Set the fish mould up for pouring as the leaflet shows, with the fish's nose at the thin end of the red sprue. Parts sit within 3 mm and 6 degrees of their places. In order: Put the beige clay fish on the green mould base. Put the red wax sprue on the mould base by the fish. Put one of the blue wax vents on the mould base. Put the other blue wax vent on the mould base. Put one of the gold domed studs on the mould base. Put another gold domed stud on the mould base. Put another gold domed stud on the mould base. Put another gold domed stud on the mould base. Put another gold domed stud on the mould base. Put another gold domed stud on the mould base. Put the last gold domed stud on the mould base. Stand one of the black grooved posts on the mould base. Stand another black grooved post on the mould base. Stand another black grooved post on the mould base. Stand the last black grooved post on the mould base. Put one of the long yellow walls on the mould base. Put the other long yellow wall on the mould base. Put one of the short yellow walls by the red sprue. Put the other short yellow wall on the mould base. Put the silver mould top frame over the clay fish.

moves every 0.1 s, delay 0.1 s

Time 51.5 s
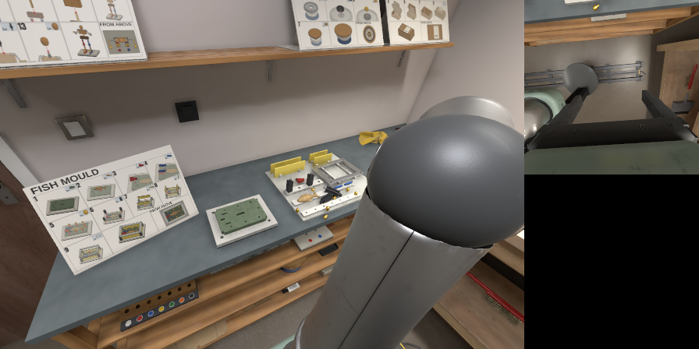C537 R595609345500600500591500541110e534528281

hold
R497502505500503500500
R492505514500509500460
R485509526500516500460
R479513537500523500488
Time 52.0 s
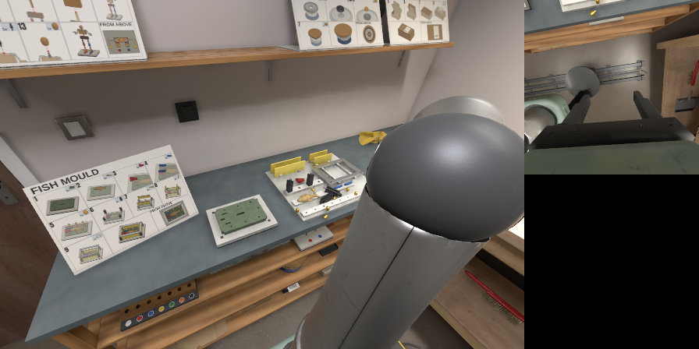C537 R591611351500600500596500528070e535528284

R474517545500528500500
R471519550500530500500
R470521551500531500500
R471522551501532500500
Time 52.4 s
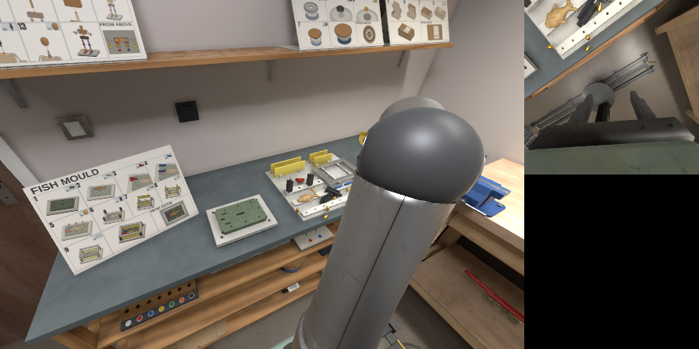C537 R579619373500600499599500484068e537532298

R471523550501532500500
R472525550501531500500
R472527550500531500500
R472527548500530500500
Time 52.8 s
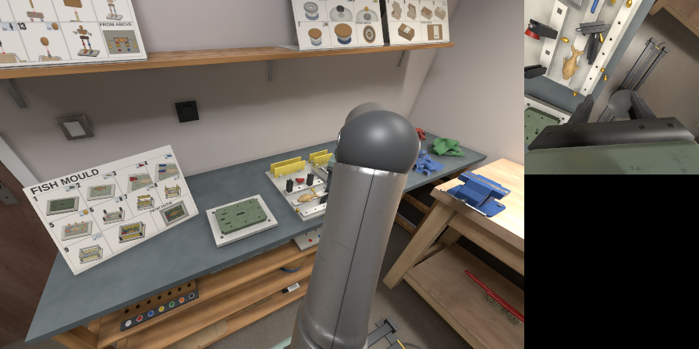C537 R566630395500600499580500439068e536540316

R473527546501529500500
R475526543501527500500
R480521535501522500500
R486516525501516500500
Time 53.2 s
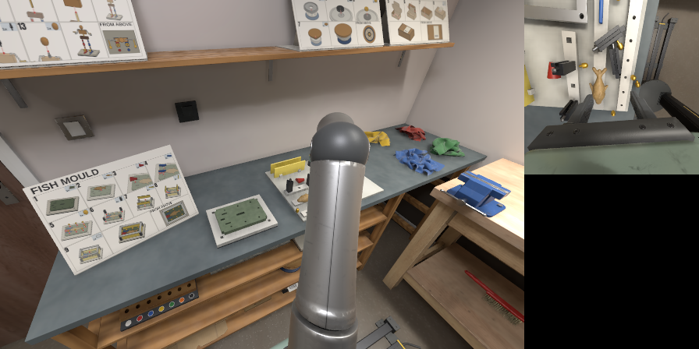C537 R555641413500600499550499413068e532551332

R493509514501510500500
R497503506
hold
R501499500
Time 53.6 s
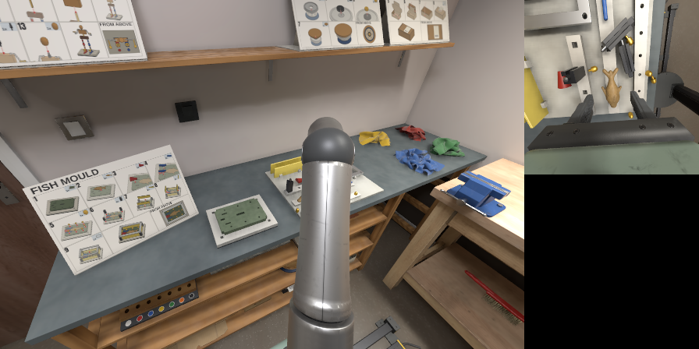C537 R553644417500600500542500409068e531554335

hold
hold
R499506499
R497514499500501500500
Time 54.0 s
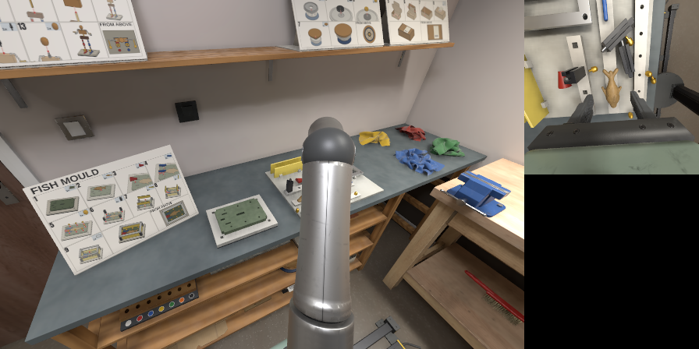C537 R553645417500600500542500409068e531554335

R496522499
R497526498
R499527499
R499524500
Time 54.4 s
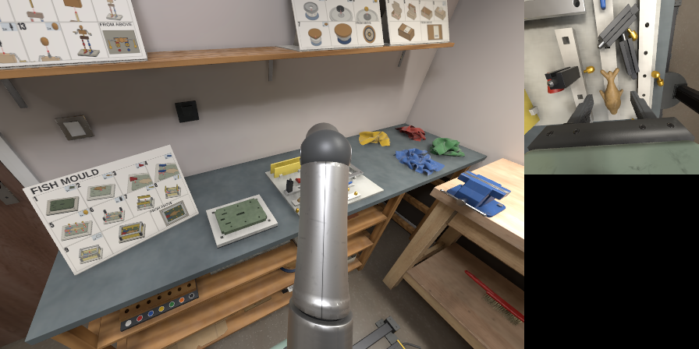C537 R551654417500600500541500409068e530556337

R500517500
R500510499
R500504500
hold
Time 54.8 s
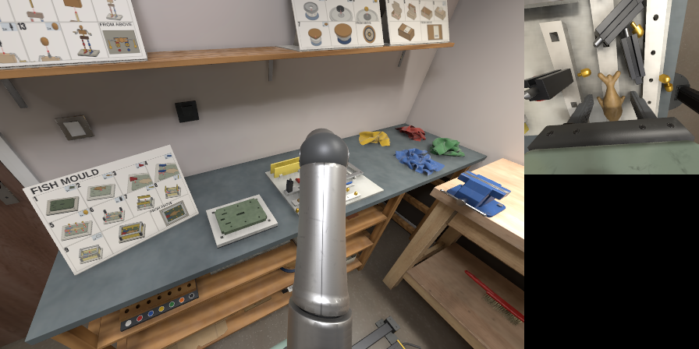C537 R551661417500600500541500409068e531559340

hold
R500500500500500500460
R500500500500500500460
R500500500500500500460
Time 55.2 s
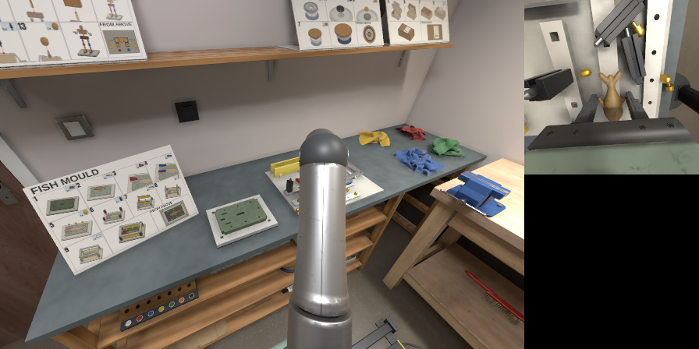C537 R551661417500600500541500409051e531559340

R500500500500500500490
R500500500500500500490
R500500500500500500490
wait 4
R500494500
R499488499
R492481496e498490491
R482478493e494486487
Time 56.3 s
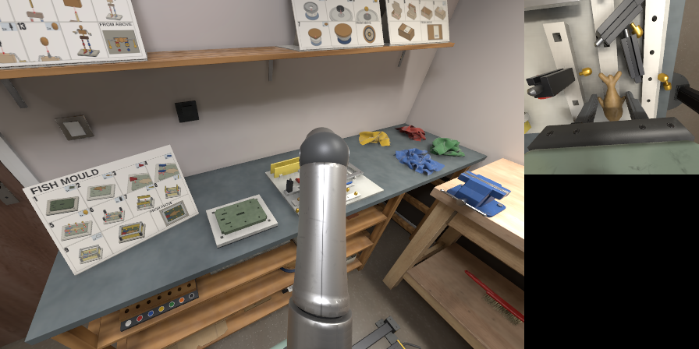C537 R551658417500600500541500409051e530558339

R468480488
R455484483
R445489480
R441493478
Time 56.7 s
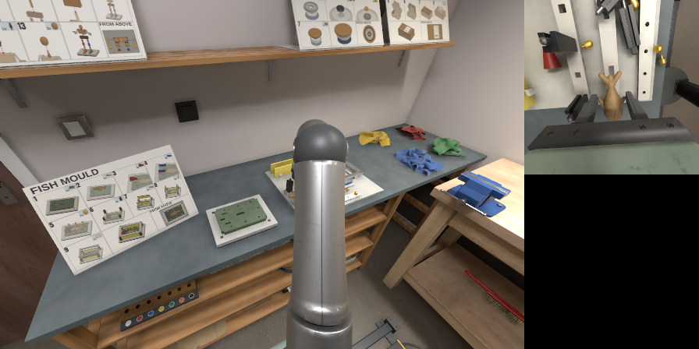C537 R537649411500600500541500409051e525550331

R440497477
R440499477
R440501477
R440502478
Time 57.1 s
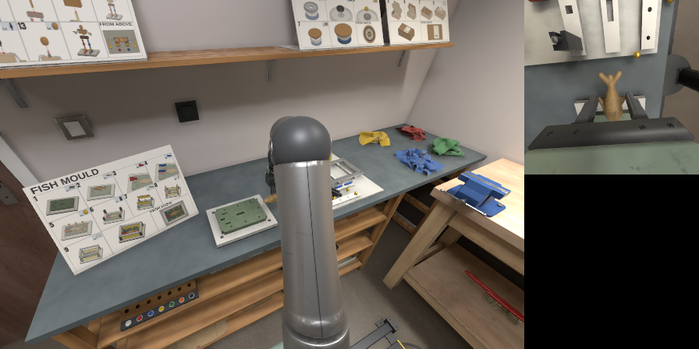C537 R507648400500600500541500409051e511543321

R445505479
R452507482500499500500
R465507486
R477506491
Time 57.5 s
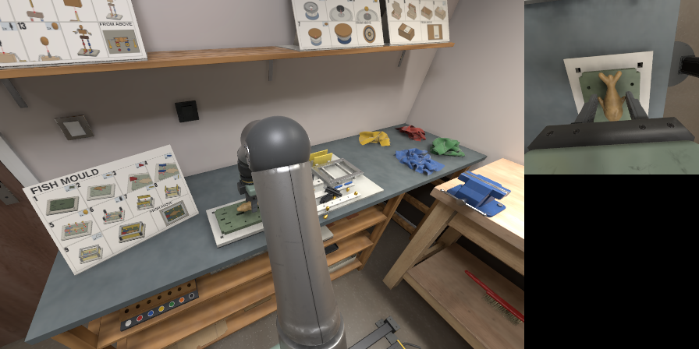C537 R487650392500600500542500409051e504542318

R490504496
R497501499
hold
hold
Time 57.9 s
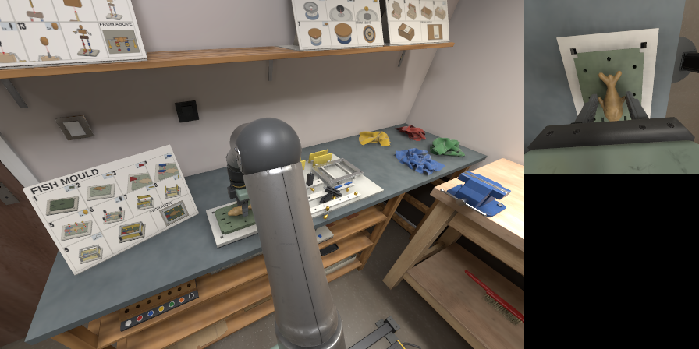C537 R480651390500600500542500409051e502543317

R501502501
R501505501
R501507501
R501507500
R501506500
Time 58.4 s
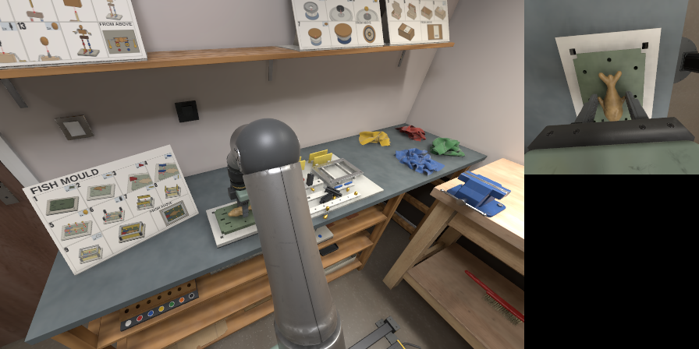C537 R481654390500600500542500409051e501544319

R500505500
hold
hold
R500500500500500500510
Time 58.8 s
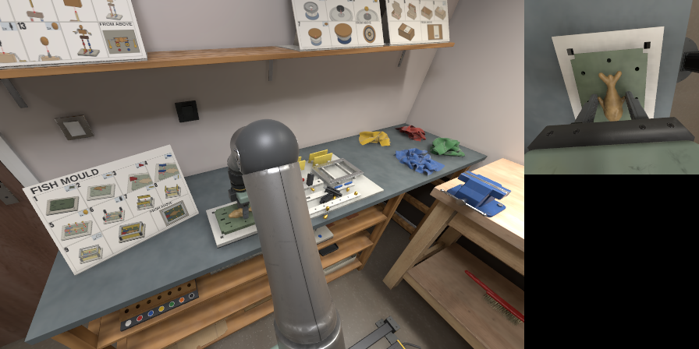C537 R481655390500600500542500409051e501544319

R501500500500500500509
hold
hold
hold
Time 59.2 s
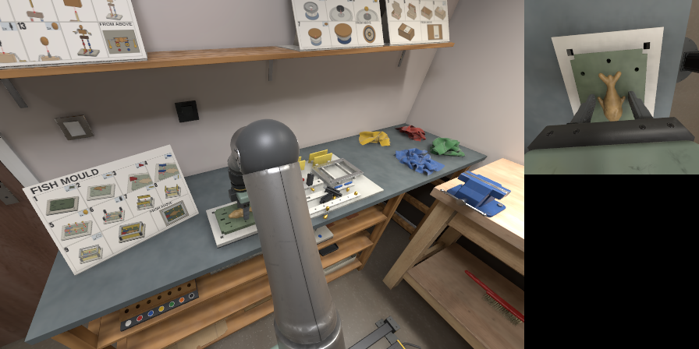C537 R481655390500600500542500409060e501544319

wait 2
R503495504
R509490509500500500476
R521486518
R531484526
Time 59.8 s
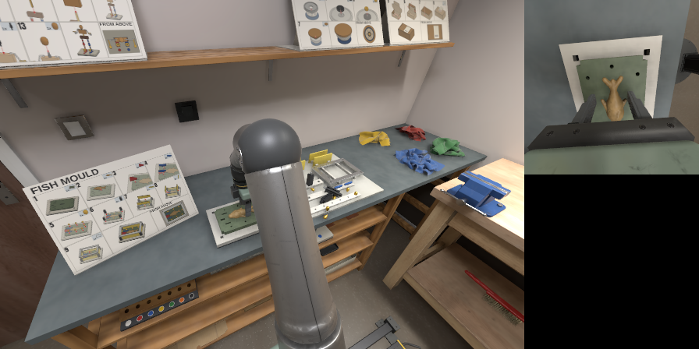C537 R484652393500600500542500409042e502544320

R540484534e518507516
R546485540e521511521
R549486542
R549487542500501500500
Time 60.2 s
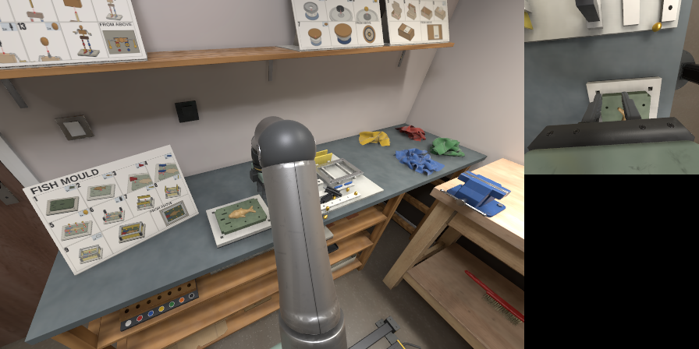C537 R502645409500600500542500409036e509547326

R549487542
R549488543
R548490543
R548492541
